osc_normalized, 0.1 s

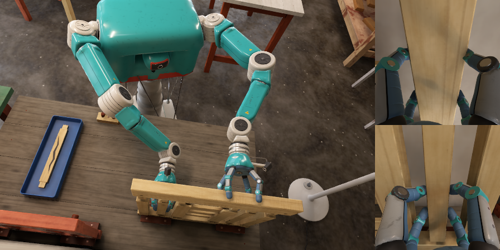R 720 -86 133, 94 -34 1, -24 -67 -70, 44, tips 0 -28 123, 30 0 123, 0 29 123, -28 0 123. L 786 102 386, 94 -35 0, 24 66 71, 95, tips 0 54 123, 54 0 123, 0 -54 123, -54 0 124. Base. Camera 857 -154 1026, -43 24 -87, 25 96 14

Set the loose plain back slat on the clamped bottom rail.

[0.000, 0.000, 0.000, 0.000, 0.000, 0.000, 0.24, 0.000, -0.011, 0.000, 0.008, 0.000, 0.001, 0.000, 0.010, 0.001, -0.010, 0.000, 0.001, -0.001, -0.003, -0.055, 0.000, 0.000, 0.000, -0.28, 0.000, 0.000, 0.000, 0.000, 0.000, 0.000, 0.000, 0.000, 0.000, 0.000, 0.000, 0.000, 0.000, 0.000, 0.000]
